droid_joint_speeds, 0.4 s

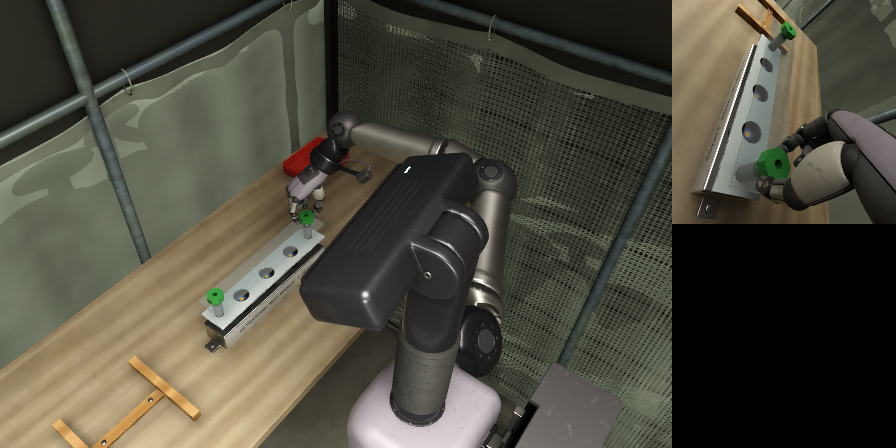R joints 140 67 40 85 -42 -69 -61, 490 -296 132, -1 -2 -100, 43 90 -2, 13, tips 12 22 104, 13 59 106, 6 36 59, -8 34 53. Torso joints 715. Base. Camera -101 347 977, 44 -55 -71, -79 -62 -1

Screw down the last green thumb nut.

[0.55, 0.23, -0.31, 0.81, -1.73, 0.24, 2.95, 1.00, 0.000, 0.000, 0.000, 0.000, 0.000, 0.000, 0.000, 0.000, -0.010, 0.000, 0.000, -0.004, 0.001, 0.000, 0.000, 0.000]
